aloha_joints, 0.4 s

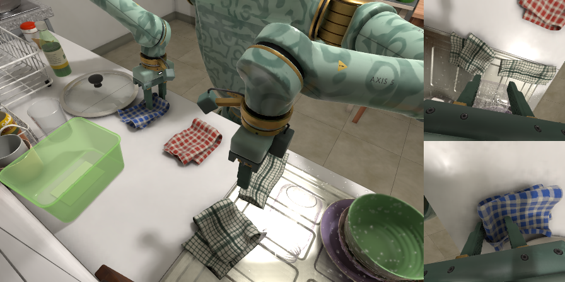R joints 127 36 -125 141 -125 77 -1, 375 -150 314, 13 -1 -99, 99 -10 13, 39. L joints 115 50 -88 107 139 -120 12, 512 238 442, 0 0 -100, -100 -7 0, 50. Torso joints 196. Base. Camera 770 325 810, -55 -37 -75, -58 82 2
[2.005, 0.875, -1.535, 1.864, 2.432, -2.091, 0.215, 0.46, 2.215, 0.621, -2.180, 2.457, -2.181, 1.338, -0.025, 0.35, 0.196, 0.000, 0.000, 0.000]

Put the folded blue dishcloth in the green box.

[2.006, 0.875, -1.535, 1.865, 2.432, -2.091, 0.215, 0.46, 2.214, 0.624, -2.183, 2.438, -2.174, 1.332, -0.045, 0.17, 0.196, 0.000, 0.000, 0.000]
